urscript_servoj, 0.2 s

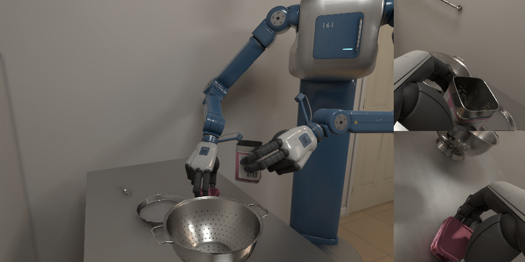R joints 1 44 -23 95 23 -45 30, 635 -431 871, 0 0 -100, 100 -1 0, 77, tips 22 13 177, 34 111 178, 10 111 178, -14 61 79, -31 60 72. L joints 29 9 -54 84 22 -29 75, 722 -253 1061, 0 -85 -53, -100 0 -1, 66, tips 21 -22 177, 33 -110 177, 8 -109 178, -15 -61 79, -31 -59 72. Torso joints 678. Camera 1475 -117 1324, -90 -38 -22, -39 92 -1
servoj([0.0102, 0.7762, -0.4024, 1.6616, 0.4060, -0.7817, 0.5214]) # right
rq_move(111) # right
set_thumb([0.022, 0.013, 0.177]) # right
set_index([0.034, 0.111, 0.178]) # right
set_middle([0.010, 0.111, 0.178]) # right
set_ring([-0.014, 0.061, 0.079]) # right
set_little([-0.031, 0.060, 0.072]) # right
servoj([0.4984, 0.1555, -0.9496, 1.4631, 0.3832, -0.5064, 1.3173]) # left
rq_move(131) # left
set_thumb([0.021, -0.022, 0.177]) # left
set_index([0.033, -0.110, 0.177]) # left
set_middle([0.008, -0.109, 0.178]) # left
set_ring([-0.015, -0.061, 0.079]) # left
set_little([-0.031, -0.059, 0.072]) # left
set_torso([0.678])

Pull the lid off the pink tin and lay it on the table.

rq_move(112) # right
set_thumb([0.022, 0.014, 0.177]) # right
set_index([0.034, 0.112, 0.178]) # right
set_middle([0.010, 0.112, 0.178]) # right
set_ring([-0.014, 0.062, 0.079]) # right
set_little([-0.031, 0.059, 0.072]) # right
servoj([0.4988, 0.1558, -0.9496, 1.4641, 0.3837, -0.5068, 1.3174]) # left
rq_move(158) # left
set_thumb([0.024, -0.077, 0.160]) # left
set_index([0.032, -0.086, 0.173]) # left
set_middle([0.007, -0.075, 0.166]) # left
set_ring([-0.014, -0.060, 0.079]) # left
